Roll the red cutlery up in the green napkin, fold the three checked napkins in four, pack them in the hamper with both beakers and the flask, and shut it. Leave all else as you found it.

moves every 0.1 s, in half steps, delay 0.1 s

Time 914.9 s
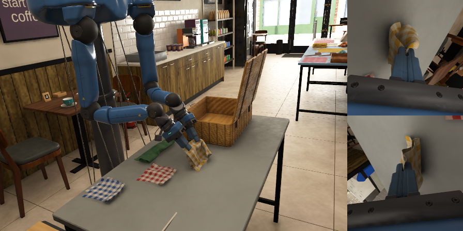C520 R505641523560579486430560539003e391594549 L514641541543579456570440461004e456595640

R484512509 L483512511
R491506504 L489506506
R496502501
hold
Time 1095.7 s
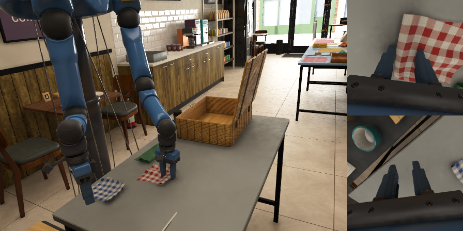C520 R422630427509599489450514585029e391587508 L481661502494600503413494549032e457575570

hold
L500500502500500502493
hold
L500500500500500500497
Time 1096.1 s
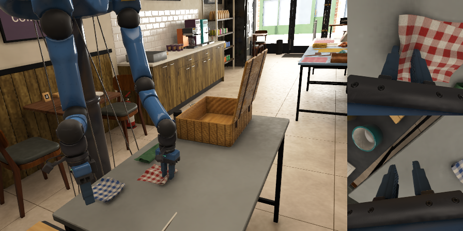C520 R422630427509599489450514585029e391587508 L481661502494600503413493548025e457575570

hold
hold
hold
L500500500500500500490
hold
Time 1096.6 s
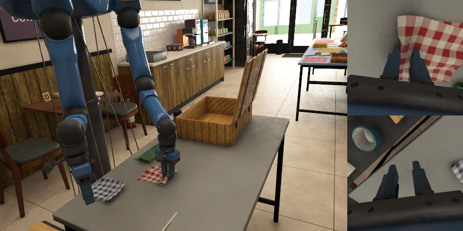C520 R422630427509599489450514585029e391587508 L481661502494600503413493548022e457575570

hold
hold
L500502500500500500494
L500502500500500500494
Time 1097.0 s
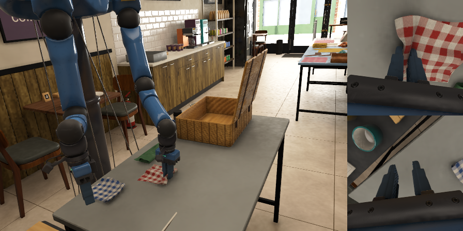C520 R422630427509599489450514585029e391587508 L481661502494600503413493548011e457575570

L500502502500500500495
L500502502500500500495
L498498502500500500507
L495486503
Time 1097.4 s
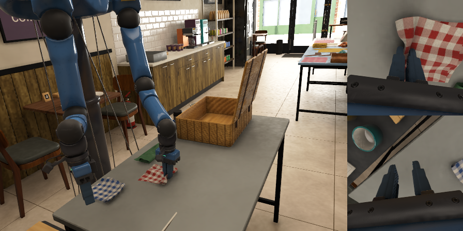C520 R422630427509599489450514585029e391587508 L481661502494600503413494548009e457575570

L495476505498500498497
L494472507499500496500
L494468507498500498484
L492466509497498497500
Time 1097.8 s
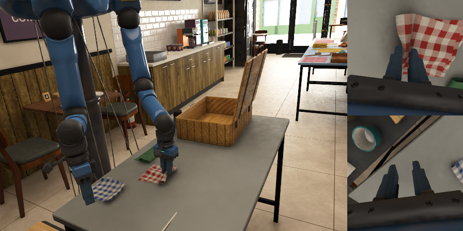C520 R422630427509599489450514585029e391587508 L479656503496600502413496549011e455578574

L492462510497498497500
L489460514497496497500
L489458514495496497500
L488458516493496496500
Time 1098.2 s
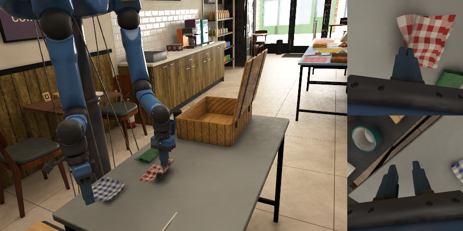C520 R422630427509599489450514585029e391587508 L477647506498600498411499546002e452581580

L490458518493494496500
L491458523495492495500
L500460531495490497500
L509468543493486496500
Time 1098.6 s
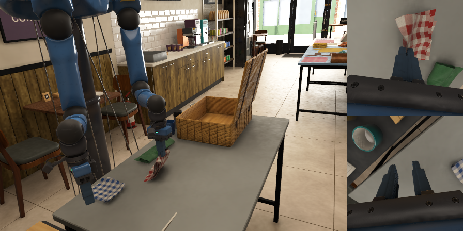C520 R422630427509599489450514585029e391587508 L476637511502600492409505541002e448585591

L518474551493484496500
L521478556495484497500
L524482558494482499500
L524484558494480499500
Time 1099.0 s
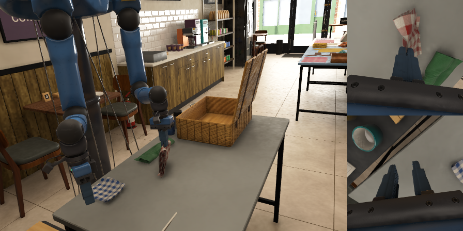C520 R422630427509599489450514585029e391587508 L479632522505599488405509530002e445587600

L518486543497484497500
L508494520498492498500
hold
hold
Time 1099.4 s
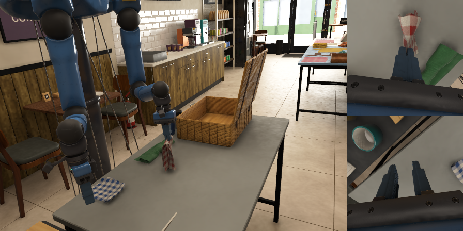C520 R422630427509599489450514585029e391587508 L483630529507599486403510521002e443588607

hold
hold
hold
hold
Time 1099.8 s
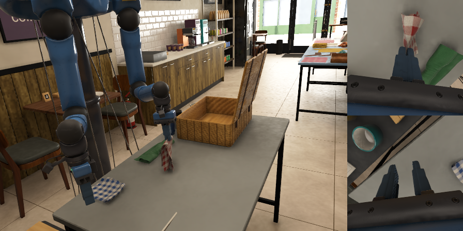C520 R422630427509599489450514585029e391587508 L483630529507599486403510521002e443588607

hold
hold
hold
hold
L504496511498494502500
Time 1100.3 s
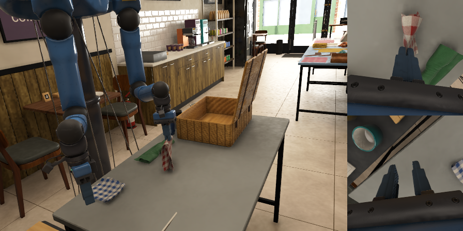C520 R422630427509599489450514585029e391587508 L483630529507599486403510521002e443588607

L507494524495486503500
L510490539493478503500
L514488550493472503500
L517488555493470505500
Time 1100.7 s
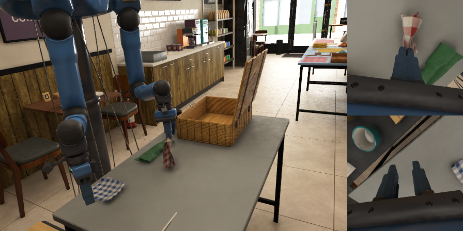C520 R422631427509599489450514585029e391587508 L484629534507598483401509511002e441588611

L517486557491470504500
L517486557491470504500
L517488557493468505500
L517488555493468505500
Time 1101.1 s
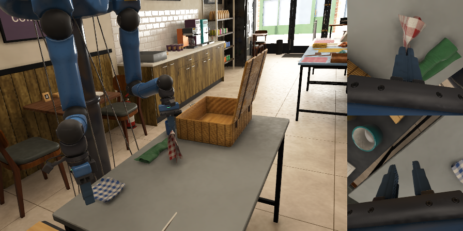C520 R422630427509599489450514585029e391587508 L488626546508597478401505488002e435587620

L519488555491470504500
L519488553491472506500
L520490549492472509500
L521494547492474509500
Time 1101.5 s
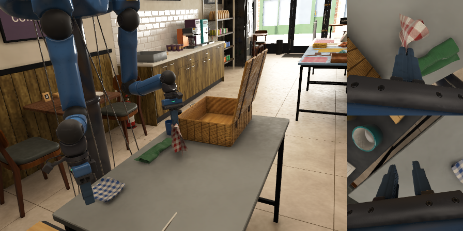C520 R422630427509599489450514585029e391587508 L492623558509596474406499465002e427586624

L523494544492476507500
L524494542494476509500
L522496541494478509500
L520496539494480509500
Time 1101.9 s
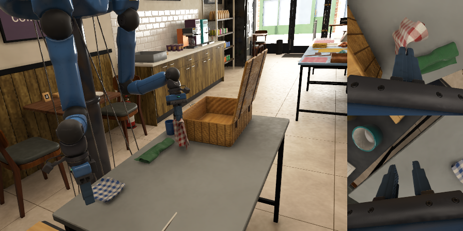C520 R422630427509599489450514585029e391587508 L497622568508595470415491448002e423586621

L520496539494480509500
L521498537494482507500
L521498537495482505500
L521498537497484505500
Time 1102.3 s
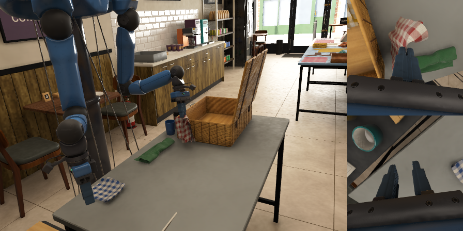C520 R422630427509599489450514585029e391587508 L502621577507594466425482436002e423586618

L521498537496486507500
L519500535497488505500
L519500535499488506500
L520500533499488504500
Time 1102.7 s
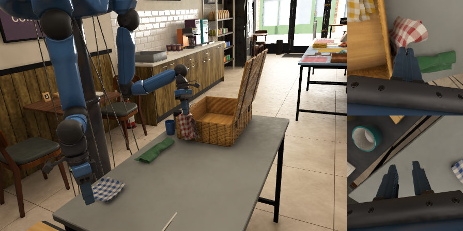C520 R422630427509599489450514585029e391587508 L506621585507593464433477429002e425587614

L518502532499490504500
L518502532499492504500
L518502532499492504500
L518504532501492504500
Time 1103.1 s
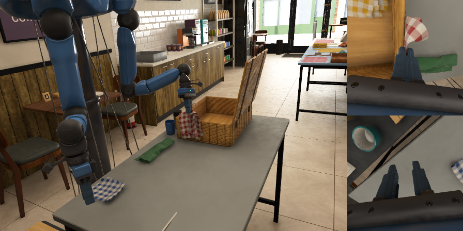C520 R422630427509599489450514585029e391587508 L510621592506593463440474425002e430587613

L518504532502494502500
L518504532500496502500
L516506532500496502500
L516504530
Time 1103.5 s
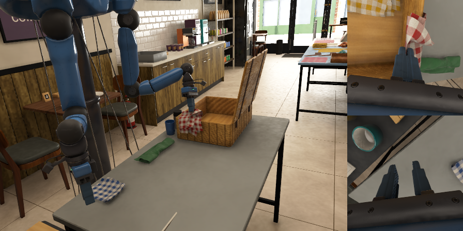C520 R422630427509599489450514585029e391587508 L514622600506593463444472422002e434588612

L516506530502498502500
L516506530502498502500
L516506530
L517506528500498500500
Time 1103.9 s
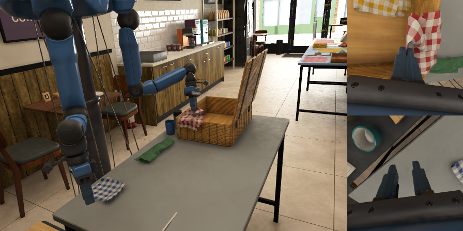C520 R422630427509599489450514585029e391587508 L518624607505593463446472421002e440588613

L516506530
L516508530502498502500
L517506528
L513506525
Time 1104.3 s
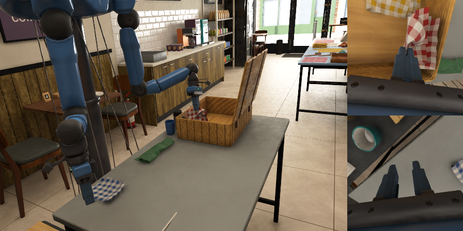C520 R422630427509599489450514585029e391587508 L522625613505593464447471420002e444588614

L512504521500498500500
L506502511
hold
hold
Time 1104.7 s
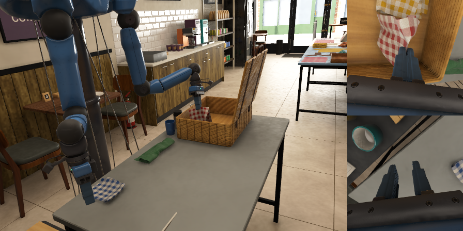C520 R423630427509599489450514585029e391587508 L524626617505593464448471420002e447587615

hold
hold
hold
hold
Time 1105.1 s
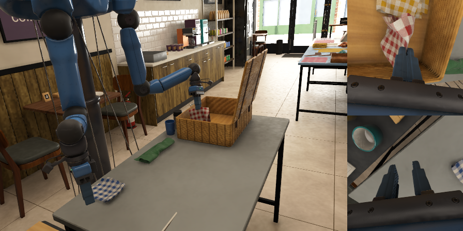C520 R422630427509599489450514585029e391587508 L524626617505593464448471420002e447587615

hold
hold
hold
hold
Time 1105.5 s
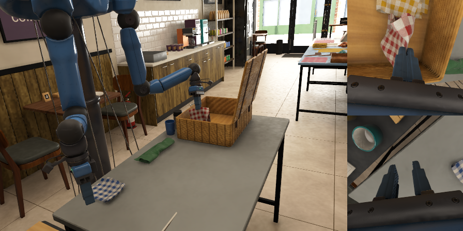C520 R422630427509599489450514585029e391587508 L524626617505593464448471420002e447587615

hold
hold
hold
hold
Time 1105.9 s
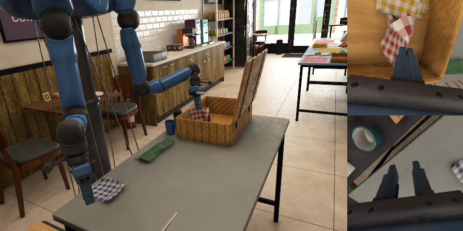C520 R422630427509599489450514585029e391587508 L524626617505593464448471420002e447587615

hold
hold
hold
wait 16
L503506507500500502500
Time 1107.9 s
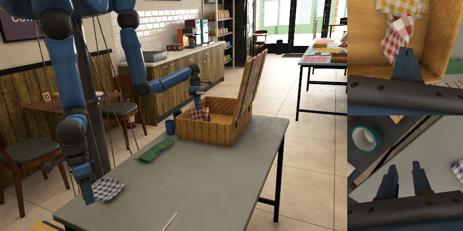C520 R422630427509599489450514585029e391587508 L524626617505593464448471420002e447587615

L506514511499500506500
L509518514500502508500
L511518517501502506500
L510516519499500506500
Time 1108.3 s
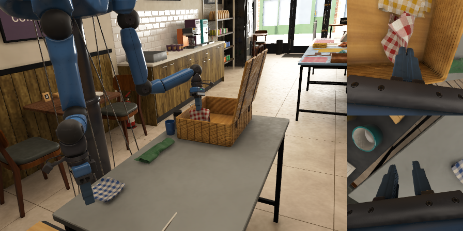C520 R422630427509599489450514585029e391587508 L525629619501593464448469420002e450587616

L510514521499500506500
L512512521499500506500
L513508523499500504500
L513508525499500504500
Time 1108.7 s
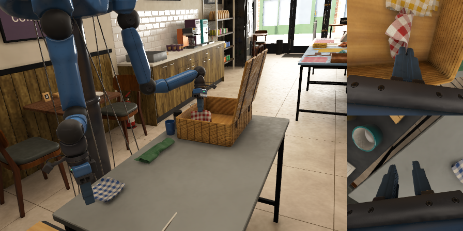C520 R422630427509599489450514585029e391587508 L528632624496593462450466421002e456586619

L513508525499500504500
L513510525499500504500
L513510525499500504500
L513510523499500504500
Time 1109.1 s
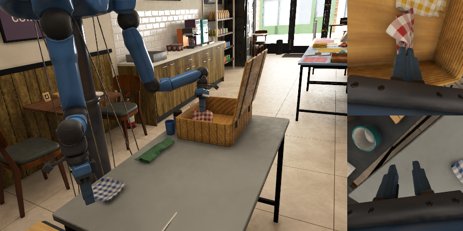C520 R422630427509599489450514585029e391587508 L531635630493592461451463421002e462585622

L512510521499502504500
L512512521499502504500
L510514519499500504500
L510514519
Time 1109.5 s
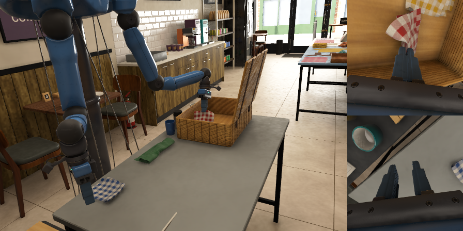C520 R422630427509599489450514585029e391587508 L534637635490591461451461422002e467583625

L508514518500500502500
L508512518499500504500
L507510516
hold
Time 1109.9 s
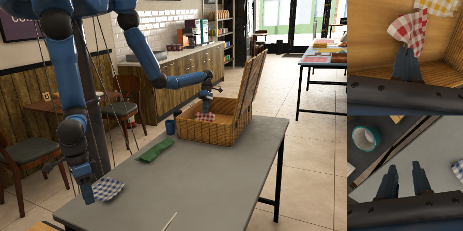C520 R422630427509599489450514585029e391587508 L536640638488591460452459422002e471581627

L502502502
hold
hold
hold
L503504507500500502500
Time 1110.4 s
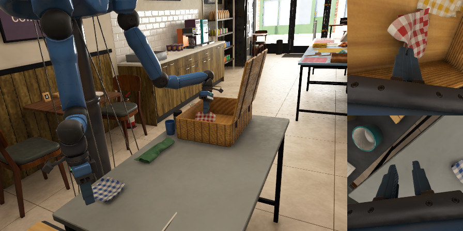C520 R422630427509599489450514585029e391587508 L536641639488591460452459422002e472581628

L507510514
L508512518
L508514518
L508512518
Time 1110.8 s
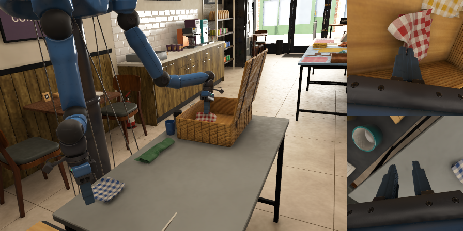C520 R422630427509599489450514585029e391587508 L537643642487591460452459422002e474579630

L508512518
L508514518498500500500
L510514519
L508514518500500502500
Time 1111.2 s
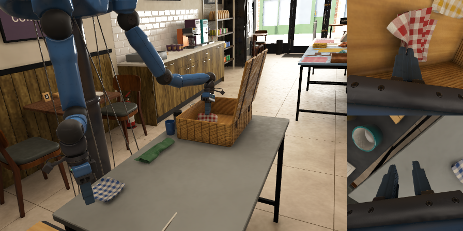C520 R422630427509599489450514585029e391587508 L540646646487590459452458423002e479576634

L507512516
L507514514
L507516514
L505514513498500500500
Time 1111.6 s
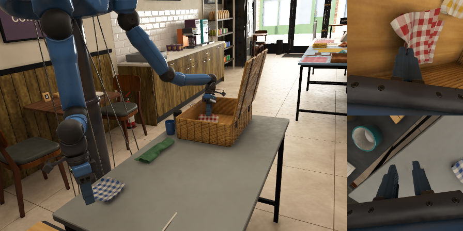C520 R422630427509599489450514585029e391587508 L541649649486590459453458423002e482574636

L505514513
L507514514
L506514511
L506514511500500502500
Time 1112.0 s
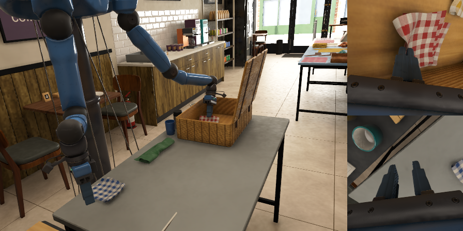C520 R422630427509599489450514585029e391587508 L543653652486590458453457423002e487570640

L504512511
hold
hold
L500500500
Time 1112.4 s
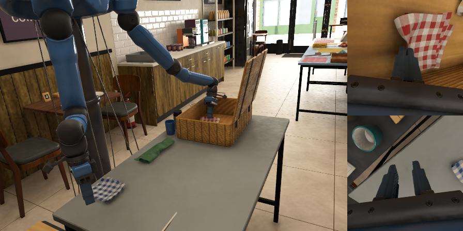C520 R423630427509599489450514585029e391587508 L544655654485589458453456423002e491566643

hold
hold
L498502498500504498500
L495506495498506498500
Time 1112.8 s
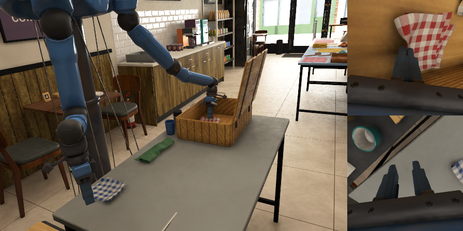C520 R422630427509599489450514585029e391587508 L544655654485590458453456423002e491566643

L493508492498508498500
L493506492500508498500
L493506492500508498500
L493506492500508500500
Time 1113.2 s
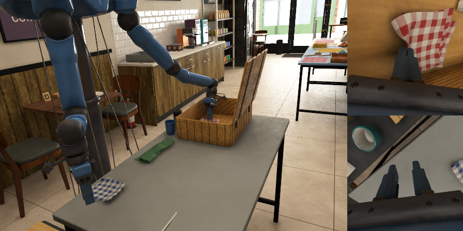C520 R422630427509599489450514585029e391587508 L543656653484590459448457426002e490567642

L495506493500508500500
L495504493500508498500
L493504492500508498500
L491504492500508500500
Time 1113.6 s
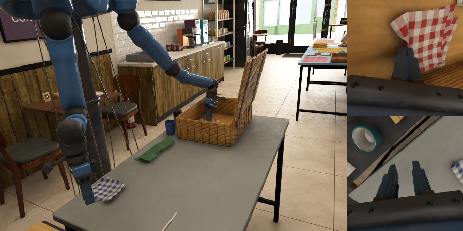C520 R422630427509599489450514585029e391587508 L541657651483590460443457430002e490568641

hold
hold
hold
L496502491
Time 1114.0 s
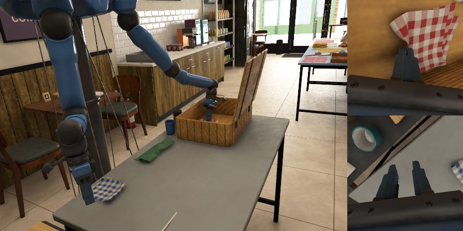C520 R422630427509599489450514585029e391587508 L541658650481590460441458432002e489568640

L491502484
L488502481
L488502481
L488502481
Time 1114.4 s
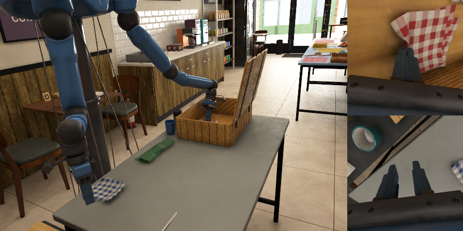C520 R422630427509599489450514585029e391587508 L539658648481590460441458432002e486571637

L490502481
L490504481
L490502481
L488502481
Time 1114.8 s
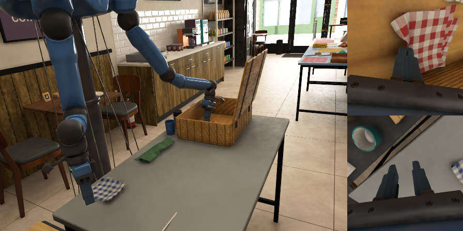C520 R422630427509599489450514585029e391587508 L537658644481590460441458432002e481575633

L488504481
L488502481
L488502481
L490504481
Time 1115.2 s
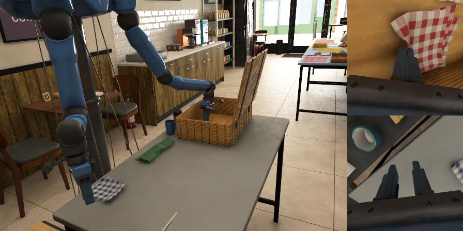C520 R422630427509599489450514585029e391587508 L535658640481590461441458432002e478577631

L490502481500500500500
L490502481
L488502481
L488502481
